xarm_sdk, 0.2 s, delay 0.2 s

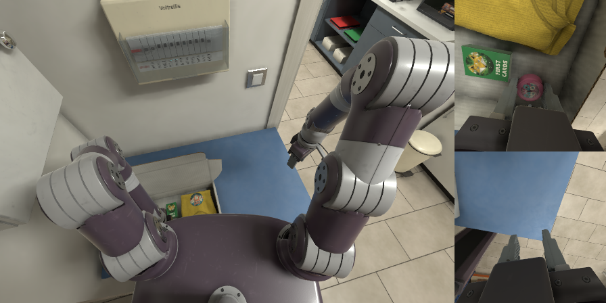R 360 -252 288, 0 0 -100, 60 -80 0, 40. L 175 260 33, 0 0 -100, -97 -26 0, 42. Base. Head 0 58. Camera 11 0 912, 53 0 -85, 0 -100 0
right.set_servo_cartesian([359.8, -252.4, 287.8, 179.9, 0.0, 37.1])
right.set_gripper_position(366)
left.set_servo_cartesian([175.3, 260.0, 32.7, -179.9, 0.2, -75.2])
left.set_gripper_position(380)
base.move(0.0, 0.0, 0.0)
head.move(0.0, 58.0)

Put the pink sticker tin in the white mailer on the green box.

left.set_servo_cartesian([175.8, 260.5, 22.9, -179.8, 0.2, -75.1])
left.set_gripper_position(329)
base.move(0.1, 0.0, 0.0)
